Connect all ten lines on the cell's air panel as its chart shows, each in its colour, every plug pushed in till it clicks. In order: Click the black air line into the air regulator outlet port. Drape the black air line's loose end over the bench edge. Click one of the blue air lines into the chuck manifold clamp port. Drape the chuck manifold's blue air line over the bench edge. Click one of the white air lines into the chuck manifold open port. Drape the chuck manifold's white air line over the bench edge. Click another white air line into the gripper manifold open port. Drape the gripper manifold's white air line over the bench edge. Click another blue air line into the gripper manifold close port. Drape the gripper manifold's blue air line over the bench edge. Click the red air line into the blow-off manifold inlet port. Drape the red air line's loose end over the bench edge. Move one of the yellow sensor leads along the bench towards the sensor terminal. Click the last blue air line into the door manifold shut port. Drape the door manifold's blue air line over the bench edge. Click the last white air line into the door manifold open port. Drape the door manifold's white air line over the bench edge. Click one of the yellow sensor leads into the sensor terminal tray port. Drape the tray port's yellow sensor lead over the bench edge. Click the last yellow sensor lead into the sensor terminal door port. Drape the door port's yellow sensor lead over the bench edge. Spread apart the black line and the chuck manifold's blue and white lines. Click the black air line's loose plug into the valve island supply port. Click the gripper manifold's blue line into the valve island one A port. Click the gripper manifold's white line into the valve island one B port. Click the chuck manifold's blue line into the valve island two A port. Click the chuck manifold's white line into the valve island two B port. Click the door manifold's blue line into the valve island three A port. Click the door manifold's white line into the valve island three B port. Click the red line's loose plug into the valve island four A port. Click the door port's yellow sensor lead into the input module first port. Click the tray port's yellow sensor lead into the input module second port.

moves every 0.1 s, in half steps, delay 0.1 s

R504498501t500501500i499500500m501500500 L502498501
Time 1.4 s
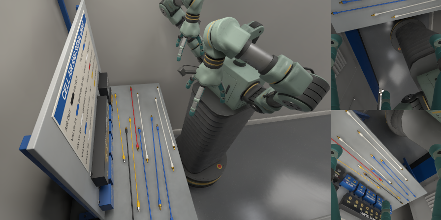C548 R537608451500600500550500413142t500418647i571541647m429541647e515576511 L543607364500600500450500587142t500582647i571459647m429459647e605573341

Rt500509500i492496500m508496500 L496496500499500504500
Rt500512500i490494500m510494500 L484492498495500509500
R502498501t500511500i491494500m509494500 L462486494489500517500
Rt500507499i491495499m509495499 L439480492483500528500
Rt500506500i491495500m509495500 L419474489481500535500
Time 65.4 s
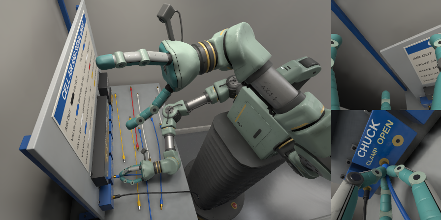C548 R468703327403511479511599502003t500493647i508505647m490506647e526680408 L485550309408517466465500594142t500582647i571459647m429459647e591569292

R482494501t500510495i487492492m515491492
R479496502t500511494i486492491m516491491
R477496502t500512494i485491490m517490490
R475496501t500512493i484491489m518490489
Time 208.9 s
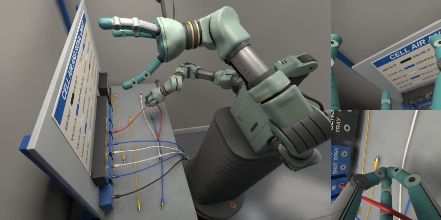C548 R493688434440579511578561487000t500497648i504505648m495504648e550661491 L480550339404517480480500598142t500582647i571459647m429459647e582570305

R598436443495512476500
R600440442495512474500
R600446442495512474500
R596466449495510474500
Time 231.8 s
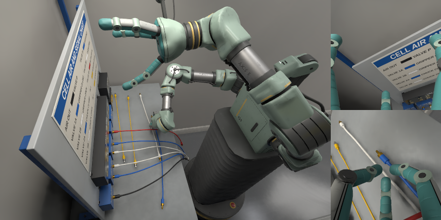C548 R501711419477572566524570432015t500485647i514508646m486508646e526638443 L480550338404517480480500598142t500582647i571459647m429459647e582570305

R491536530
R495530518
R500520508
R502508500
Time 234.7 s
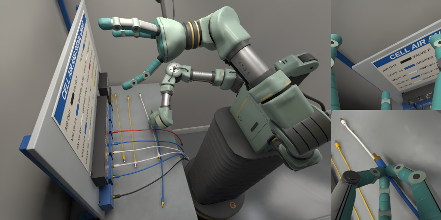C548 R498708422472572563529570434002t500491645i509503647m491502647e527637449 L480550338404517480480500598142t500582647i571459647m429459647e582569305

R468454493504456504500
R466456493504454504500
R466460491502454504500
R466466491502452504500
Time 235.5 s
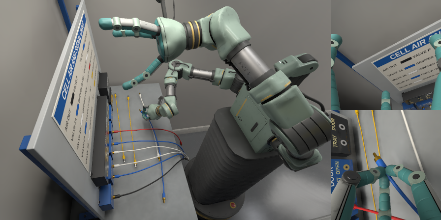C548 R485697419440569541556572460002t500491645i509503647m491502647e531646464 L480550338404517480480500598142t500582647i571459647m429459647e582569305

R464494491502452504500
R464496491502452504500
R462498491502452504500
R460500491502452502500
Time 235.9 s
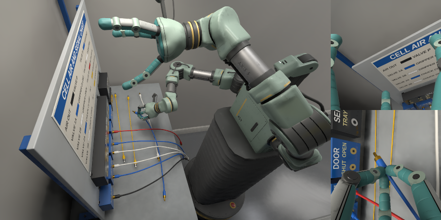C548 R478696417430568523564574478002t500491645i509503647m491502647e535651472 L480550338404517480480500598142t500582647i571459647m429459647e582569305

R458502491502452502500
R456506490502452502500
R456506488500454502500
R454510488500458502500
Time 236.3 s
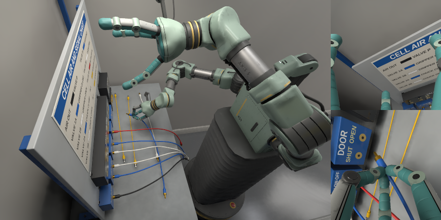C548 R470697415426567503567574498002t500491645i509503647m491502647e539652479 L480550339404517480480500598142t500582647i571459647m429459647e582570305

R456512488500464502500
R460514489500472502500
R466512491500480502500
R474510493
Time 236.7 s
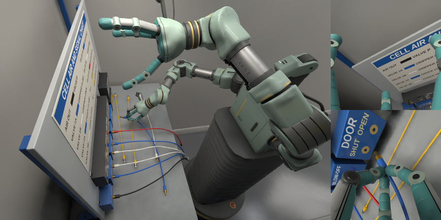C548 R462700413426566488565575511002t500491645i509503647m491502647e540653480 L480550339404517480480500598142t500582647i571459647m429459647e582570305

R484506495500494500500
R494502496
hold
hold
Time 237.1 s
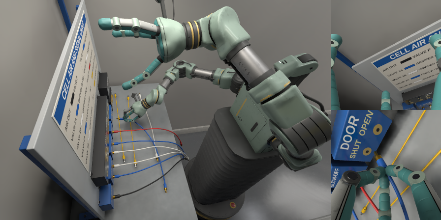C548 R458701412427566486565575514002t500491645i509503647m491502647e540654479 L479550338404518480480500598142t500582647i571459647m429459647e582569305

hold
R502496498
hold
R500496498500496500500
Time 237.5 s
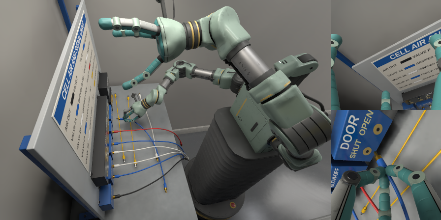C548 R458701412427566485565575514002t500491645i509503647m491502647e540654479 L480550339404517480480500598142t500582647i571459647m429459647e582569305

R496496498500492500500
R490498496500484500500
R484498493500476500500
R482498493500472500500
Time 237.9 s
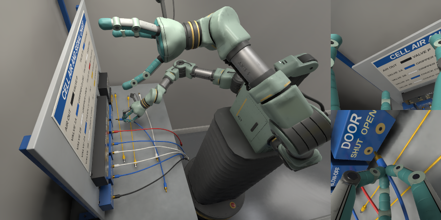C548 R457702411428567480564575519002t500491645i509503647m491502647e540653480 L480550339404517480480500598142t500582647i571459647m429459647e582569305

R486496496500476500500
R492496496500484500500
hold
R500496498500496500500
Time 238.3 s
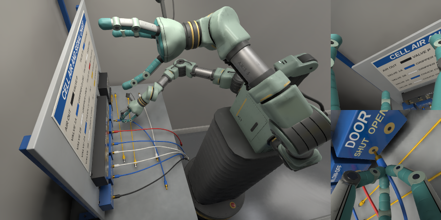C548 R454702410431567472561575526002t500491645i509503647m491502647e540652481 L479550339404517480480500598142t500582647i571459647m429459647e582569305

hold
hold
hold
R504498498
hold
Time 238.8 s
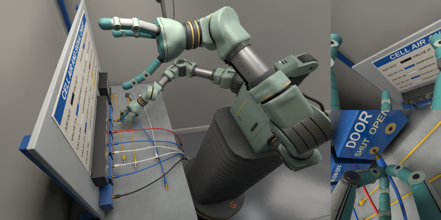C548 R454702410431567471561575527002t500491645i509503647m491502647e540652481 L480550339404517480480500598142t500582647i571459647m429459647e582569305

R500498498
R496498496
R492498496
R492496496
R494496498
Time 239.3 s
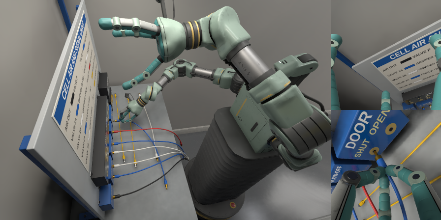C548 R453702410431567471561575527002t500491645i509503647m491502647e539652480 L480550339404517480480500598142t500582647i571459647m429459647e582569305

hold
hold
hold
hold
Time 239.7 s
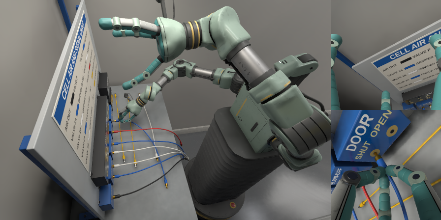C548 R452702410431567471561575527002t500491645i509503647m491502647e539652479 L480550339404517480480500598142t500582647i571459647m429459647e582569305

hold
hold
hold
R498496496
R496496496
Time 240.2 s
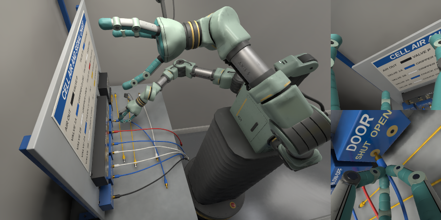C548 R452702410431567471561575527002t500491645i509503647m491502647e539652479 L480550339404517480480500598142t500582647i571459647m429459647e582570305

R492496496
R490496498
R488496498
R488496496t500502499
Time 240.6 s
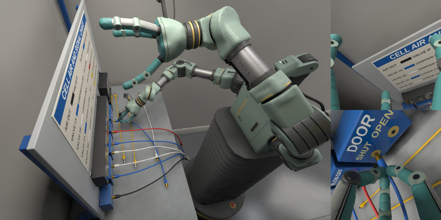C548 R451702410432567471561574527002t500492645i508504647m491503647e539652478 L480550339404517480480500598142t500582647i571459647m429459647e582570305

hold
hold
hold
R498496500t500501500i493496496m508497496
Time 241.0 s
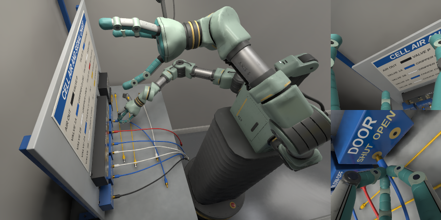C548 R451702409432567471561574527002t500492645i508504647m491503647e538652478 L480550339404517480480500598142t500582647i571459647m429459647e582570305

R500496500t500497501i498500498m503500498
R502496500t500492501i504503499m497504499
R504498498t500491502i506504500m495505500
R506500500500504506500i506504500m495505499
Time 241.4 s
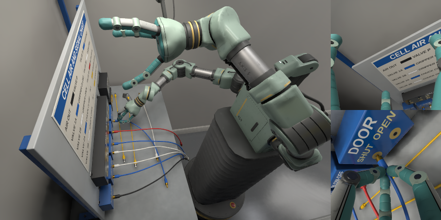C548 R450702409431567471561575527009t500487646i510506646m489505647e538652478 L479550338404518480480500598142t500582647i571459647m429459647e582570305

R506500500496506514500m496503500
R506500500493508524500t500499500i502501500m498501500
R506502498489510532500
R506504496489512538500
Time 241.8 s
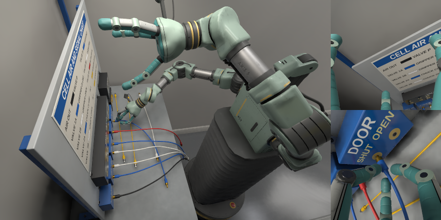C548 R451702410425560472555580523019t500483647i515509646m485509646e541657480 L480550338404517480480500598142t500582647i571459647m429459647e582569305

R504504496487512540500
R502504498487512542500
R502504496487512540500i499500500m501500500
R504504498489514540500
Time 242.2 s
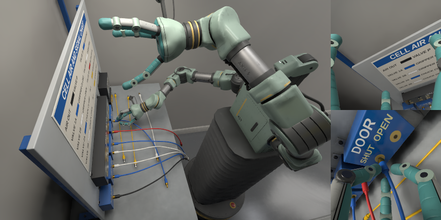C548 R450703409412539474537592513019t500483647i515509646m485509646e546671480 L479550338404517480480500598142t500582647i571459647m429459647e582570305

R504502498489514540500
R504502498491512534500
R502502498491508528500
R502498498
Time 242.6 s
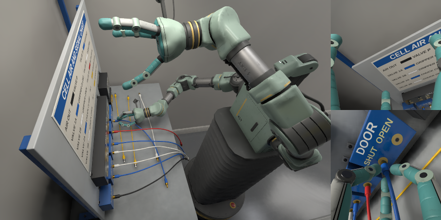C548 R450703410404518479517598504018t500483647i514509646m486509646e550683476 L480550338404518480480500598142t500582647i571459647m429459647e582570305

hold
hold
Rt500504500i497498500m503498500
Rt500505500m504497500
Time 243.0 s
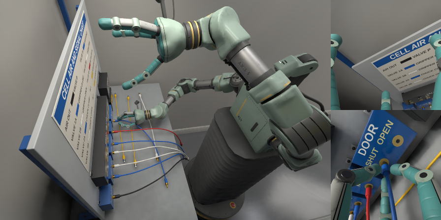C548 R450703409403512480512599502018t500483647i514509646m486509646e551685476 L480550339404517480480500598142t500582647i571459647m429459647e582570305

Rt500505500i496497500
Rt500505500i496497500m504497500
Rt500505500i496498500m500500499
Rt500505500i496498500m499500500
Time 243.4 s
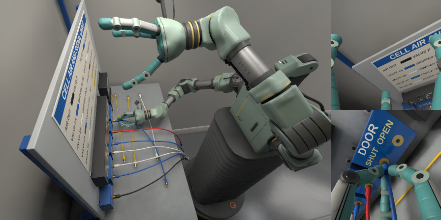C548 R450703409403512480512599502007t500490647i510506647m489506647e551685476 L480550338404517480480500598142t500582647i571459647m429459647e582570305

Rt500507496i491495495m510494495
Rt500506496i492495495
Rt500505497
R498494498t500506497i492495495m510495495
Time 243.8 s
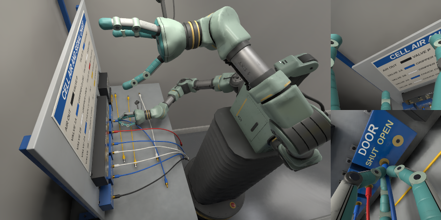C548 R450703409403512480512599502003t500492646i508505646m490505646e551685476 L480550339404517480480500598142t500582647i571459647m429459647e582570305

R494492498t500507497i491495495m511494495
R492490496t500508496i489494494m512494494
R488492496t500509496i488494493m513493493
R486494496t500509495i488493492m514492492
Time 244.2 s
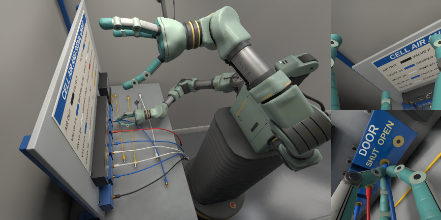C548 R450703409403512480512599502003t500492646i508504646m490505646e551685475 L480550339404517480480500598142t500582647i571459647m429459647e582570305

R482494495t500510495i487493492m515492492
R480494495t500507496i490495494m512494494
R478494495t500506497i492495495m510494495
R476494495t500504498i493496497m509495497
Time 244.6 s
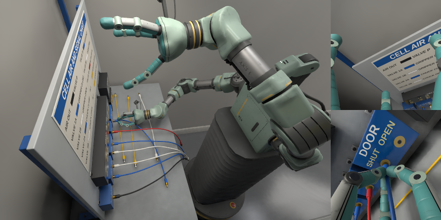C548 R449703409403513480513599502003t500493646i508505646m490506646e550684475 L480550339404517480480500598142t500582647i571459647m429459647e582570305

R474494495
hold
hold
hold
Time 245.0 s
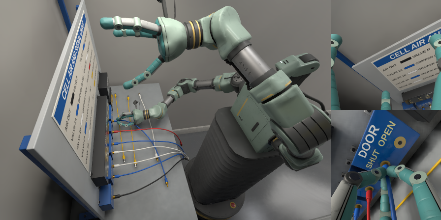C548 R448703409403513480513599502003t500493645i508505646m490506646e550684474 L480550339404517480480500598142t500582647i571459647m429459647e581570305

hold
R488496496
R494496496m508495496
R498498496t500500499i497498497m505497497
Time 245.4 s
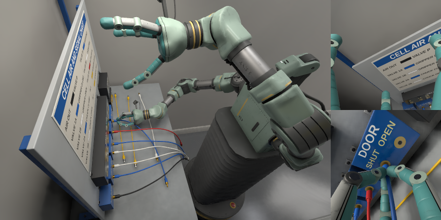C548 R448703409403513480513599503003t500493646i509505646m490506646e550684474 L480550339404517480480500598142t500582647i571459647m429459647e581570305

R498498496t500493500i503502499m498501499
R500498496t500489501i507505500m494504500
Rt500489502i507505501m493504501
R504496498i507505501m494504501
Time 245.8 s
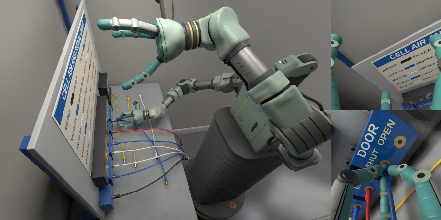C548 R448703408403513480512599502018t500483646i514508646m485508646e550685474 L479550338404518480479500598142t500582647i571459647m429459647e582570305

Rt500498500i503502501m498502501
hold
Ri499500500
Rm500499500
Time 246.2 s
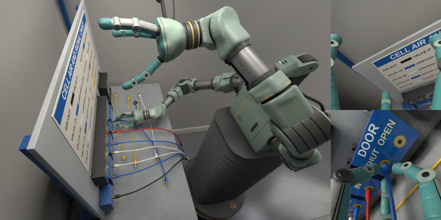C548 R448703409403512480512599502023t500481646i517510647m483510647e550685474 L480550339404517480480500598142t500582647i571459647m429459647e582569305

hold
R506496498500506496500
R510496500500510490500
R516498501501518480500
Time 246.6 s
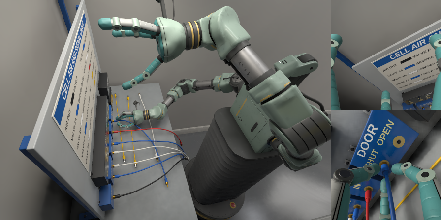C548 R449703409403515482514599502023t500481646i517510646m483509647e550685474 L479550338404518480480500598142t500582647i571459647m429459647e582570305

R518500501499522472500
R520502501499526468500
R518504503499528466500
R516506503501528466500
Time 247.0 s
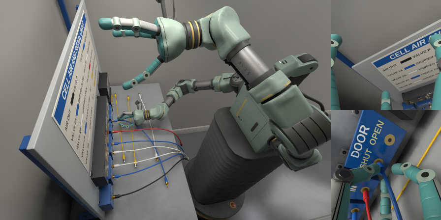C548 R452705410405531496531595498023t500481646i516510646m483509647e547684470 L480550339404517480480500598142t500582647i571459647m429459647e582570305

R514506504501528466500
R514506504501528466500
R512506506501528466500
R510504504501524472500
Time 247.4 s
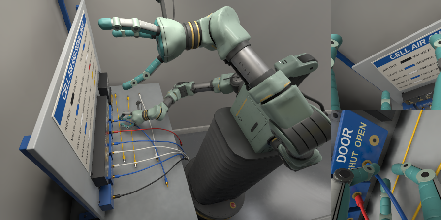C548 R454707412414550511549587492023t500481646i516510646m483509647e544684463 L480550338404517480480500598142t500582647i571459647m429459647e582570305

R510502502501520478500
R508500500500512486500
hold
hold
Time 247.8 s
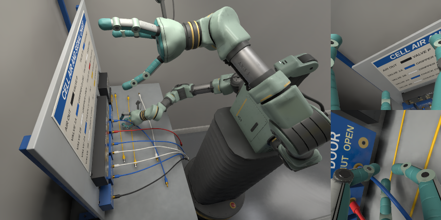C548 R455708412421559519557581487023t500481646i516510646m483509647e542684458 L480550338404518480480500598142t500582647i571459647m429459647e582569305

Rt500504500i497498500m505498500
Rt500505500i496497500
Rt500505500m505497499
Rt500505500i496497500m505497499
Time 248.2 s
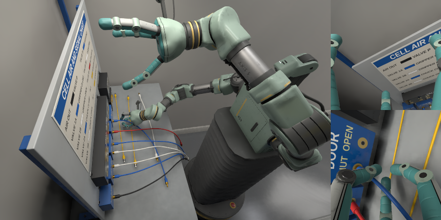C548 R455708412421559519557581487014t500485647i513508646m487507647e542684458 L480550338404517480480500598142t500582647i571459647m429459647e582569305

Rt500505500i496498500m505497500
Rt500505500i496498500
Rt500505500i496498500m504498500
Rt500505500i496497500m505497500
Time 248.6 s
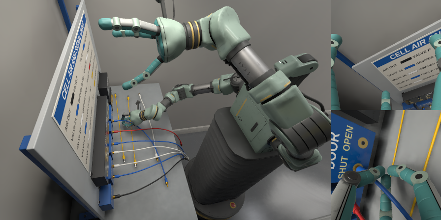C548 R455708412421559519557581487003t500491647i509505647m492505647e542684458 L480550338404517480480500598142t500582647i571459647m429459647e582569305

R504496500t500505500i496497500
R510488502t500501499i498499499m502499499
R520478505498498500500t500505497i494496497m507496496
R536460509498494498500t500506497
